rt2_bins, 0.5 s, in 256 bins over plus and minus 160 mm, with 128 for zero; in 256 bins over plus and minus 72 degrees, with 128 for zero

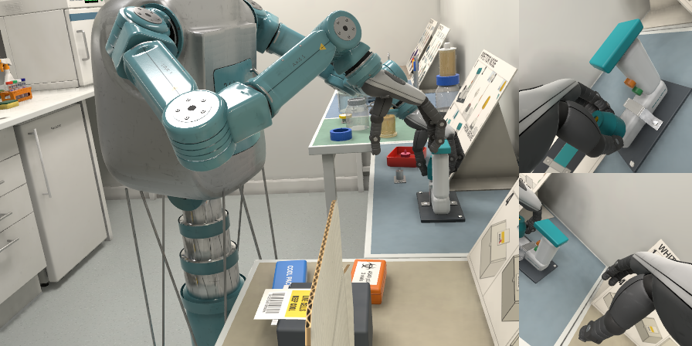R 520 -171 192, 0 0 -100, 97 24 0, 80, tips 15 -1 125, 24 94 126, 7 94 126. L 548 76 69, 0 0 -100, -100 10 0, 30, tips 15 -23 124, 24 -68 126, 6 -68 125. Base. Camera 670 -1121 450, -39 87 -29, 92 38 -11

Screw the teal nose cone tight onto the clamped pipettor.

0 128 128 128 128 128 128 43 128 128 128 128 128 128 128 128 128 128 128 128 128 129 39 215 128 127 128 128 129 127 128 129 128 128 128 128
